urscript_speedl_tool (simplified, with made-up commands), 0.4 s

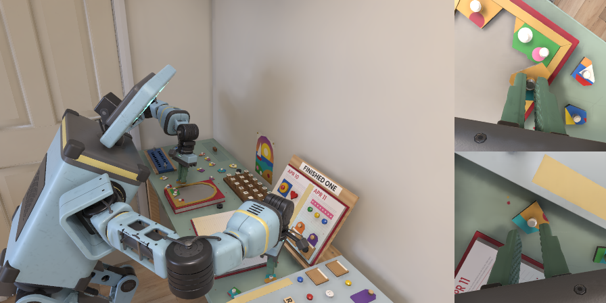R 141 716 722, 0 100 0, -43 0 -90, 21. L -188 690 1198, -15 98 -13, -70 -1 72, 11. Base. Camera 769, 0 42 91, 100 -1 0

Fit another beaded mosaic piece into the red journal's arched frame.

right: speedl(in_tool([0.000, 0.000, 0.000, 0.00, 0.00, 0.00]), a=5)
right: rq_move(206)
left: speedl(in_tool([0.090, -0.092, 0.044, 0.15, 0.02, -0.75]), a=5)
left: rq_move(237)
set_base([0.000, 0.000, 0.000])
